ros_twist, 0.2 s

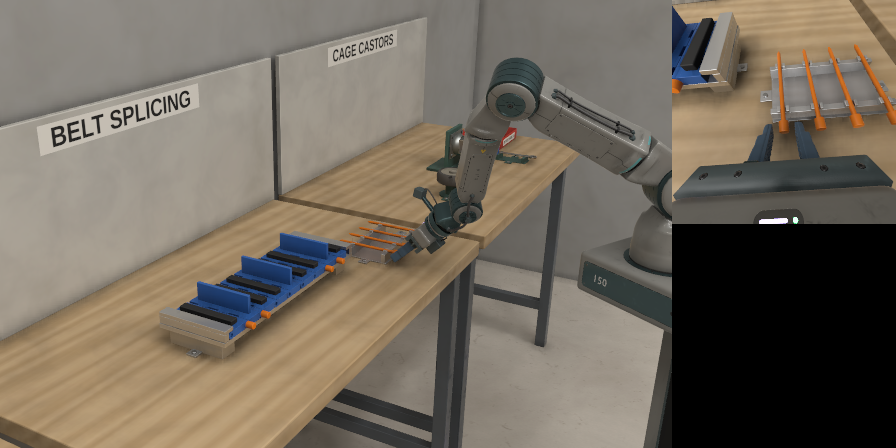R 346 -519 30, 33 -64 -70, -88 -47 1, 30. Base. Camera 1429 899 802, -50 -79 -36, -85 53 0

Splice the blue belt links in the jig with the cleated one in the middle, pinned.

twist: {linear: {x: 0.000, y: 0.000, z: 0.000}, angular: {x: 0.00, y: 0.00, z: 0.00}}
gripper: {position: 0.000}
cmd_vel: {linear: {x: 0.000, y: 0.000}, angular: {z: 0.00}}
